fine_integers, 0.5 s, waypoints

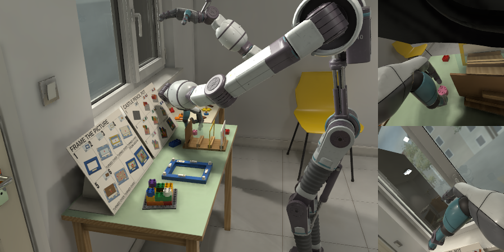R 822 -79 1348, 7 98 -21, 98 -3 19, 119, tips 21 -14 152, 30 130 154, 6 130 155. L 659 18 775, -16 8 -98, 66 75 -4, 22, tips 22 -29 153, 22 -89 155, 9 -55 93. Camera -134 1556 1510, 44 -81 -38, -89 -46 -3
82222,-7870,134766,-13124,-14911,-12759,11900,2134,-1356,15192,2992,12957,15361,577,13025,15452,65911,1788,77477,-10527,-27700,-298,2235,2154,-2904,15304,2207,-8905,15480,886,-5453,9276

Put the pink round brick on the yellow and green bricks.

82234,-7846,134827,-13171,-14922,-12756,11900,2124,-1353,15192,2996,12954,15362,571,13022,15453,66018,1691,76309,-10689,-27723,-221,0,2247,-4357,15029,2479,-7125,15209,886,-5353,8877
